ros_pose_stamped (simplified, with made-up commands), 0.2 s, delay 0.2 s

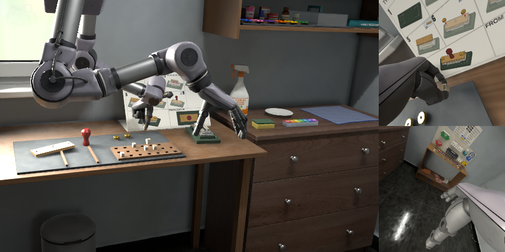R 384 -348 1072, 0 0 -100, 100 0 0, 96, tips 15 -12 123, 26 105 124, 5 106 125, -16 106 122, -40 102 103. L 236 447 849, 0 0 -100, 50 -87 0, 4, tips 14 -32 124, 22 -59 125, 5 -44 69, -11 -40 61, -27 -38 56. Base. Camera 127 -1410 1413, 16 94 -29, 99 -15 6
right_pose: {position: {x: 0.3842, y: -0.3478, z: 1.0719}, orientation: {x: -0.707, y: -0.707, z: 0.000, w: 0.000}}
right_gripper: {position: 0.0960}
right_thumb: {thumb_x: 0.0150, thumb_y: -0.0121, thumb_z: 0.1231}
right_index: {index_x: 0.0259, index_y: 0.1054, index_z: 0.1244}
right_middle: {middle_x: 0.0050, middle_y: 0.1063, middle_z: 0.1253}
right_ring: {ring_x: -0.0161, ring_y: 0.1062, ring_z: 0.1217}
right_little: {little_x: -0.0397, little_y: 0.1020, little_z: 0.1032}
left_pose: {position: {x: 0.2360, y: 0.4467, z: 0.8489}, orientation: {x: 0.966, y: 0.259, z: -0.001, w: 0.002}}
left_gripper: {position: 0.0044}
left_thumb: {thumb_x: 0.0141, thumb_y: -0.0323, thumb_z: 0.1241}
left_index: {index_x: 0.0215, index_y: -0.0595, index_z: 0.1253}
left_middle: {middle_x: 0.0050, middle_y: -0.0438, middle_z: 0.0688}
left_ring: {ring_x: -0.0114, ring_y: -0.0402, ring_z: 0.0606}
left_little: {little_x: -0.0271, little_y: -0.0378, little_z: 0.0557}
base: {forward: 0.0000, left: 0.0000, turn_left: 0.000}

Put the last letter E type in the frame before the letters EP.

right_pose: {position: {x: 0.3846, y: -0.3479, z: 1.0720}, orientation: {x: -0.707, y: -0.707, z: 0.000, w: 0.000}}
right_thumb: {thumb_x: 0.0150, thumb_y: -0.0120, thumb_z: 0.1231}
left_pose: {position: {x: 0.3145, y: 0.4315, z: 0.8730}, orientation: {x: 0.999, y: 0.028, z: -0.010, w: 0.031}}
left_gripper: {position: 0.0000}
left_thumb: {thumb_x: 0.0165, thumb_y: -0.0434, thumb_z: 0.1210}
left_index: {index_x: 0.0206, index_y: -0.0491, index_z: 0.1216}
left_middle: {middle_x: 0.0050, middle_y: -0.0438, middle_z: 0.0645}
left_ring: {ring_x: -0.0115, ring_y: -0.0414, ring_z: 0.0566}
left_little: {little_x: -0.0271, little_y: -0.0383, little_z: 0.0534}
